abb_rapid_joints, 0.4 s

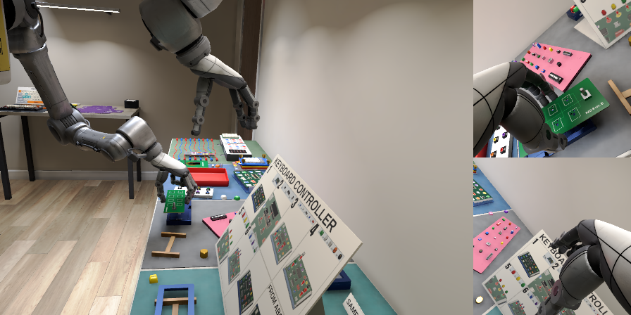R joints 84 58 -82 107 -119 51 -125, 622 -99 355, 5 3 -100, 91 41 6, 104, tips 9 -10 133, 25 112 135, 7 113 135, -11 113 131. L joints 7 26 -46 110 -10 -73 54, 513 164 72, 2 4 -100, -100 -1 -2, 55, tips 13 -16 134, 26 -87 135, 6 -86 135, -11 -45 64. Torso joints 905. Base. Camera 564 -753 480, 14 95 -28, 99 -13 6
T_ROB_R: MoveAbsJ [83.8,58.2,-82.4,106.5,-119.0,51.0,-124.7], vmax, fine, tool0;
T_ROB_R: g_MoveTo 103.7;
T_ROB_R: Set_thumb [8.8,-10.0,133.1];
T_ROB_R: Set_index [24.9,112.2,134.9];
T_ROB_R: Set_middle [6.5,112.7,135.3];
T_ROB_R: Set_ring [-11.4,113.1,131.3];
T_ROB_L: MoveAbsJ [6.5,25.8,-45.7,110.1,-9.6,-73.1,54.3], vmax, fine, tool0;
T_ROB_L: g_MoveTo 54.7;
T_ROB_L: Set_thumb [12.8,-15.6,134.4];
T_ROB_L: Set_index [26.0,-86.5,134.9];
T_ROB_L: Set_middle [6.5,-86.5,135.1];
T_ROB_L: Set_ring [-11.1,-44.5,64.3];
Set_torso [905.2];
Set_base [0.0,0.0,0.0];

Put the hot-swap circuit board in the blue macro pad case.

T_ROB_L: MoveAbsJ [5.4,30.6,-41.4,110.0,-3.7,-67.8,53.1], vmax, fine, tool0;
T_ROB_L: g_MoveTo 39.7;
T_ROB_L: Set_thumb [12.8,-21.6,134.0];
T_ROB_L: Set_index [25.8,-85.0,134.7];
T_ROB_L: Set_middle [6.4,-84.0,134.7];
T_ROB_L: Set_ring [-11.1,-44.3,64.9];
